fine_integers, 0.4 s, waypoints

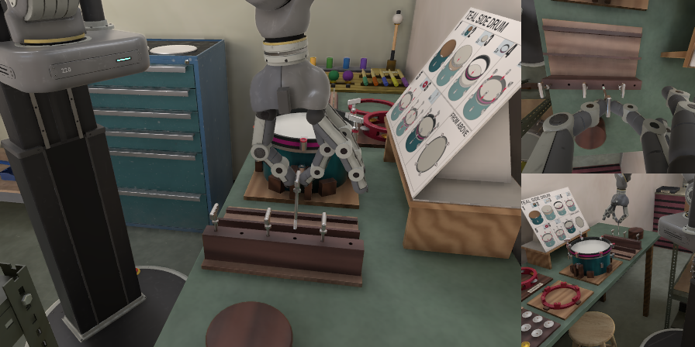R 640 90 185, 9 6 -99, 85 51 11, 2, tips 0 -13 175, 30 94 176, 0 12 177, -30 95 176. Base. Camera 954 -342 468, -59 65 -47, 75 66 -2
64009,8962,18462,15197,26885,1476,171,0,-1325,17495,3034,9439,17630,0,1176,17695,-3034,9498,17599,0,0,0

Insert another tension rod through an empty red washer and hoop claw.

62876,10852,19606,15200,26883,1476,0,0,-49,16885,3034,9397,17649,0,-754,16766,-3034,9478,17605,-10,1,3
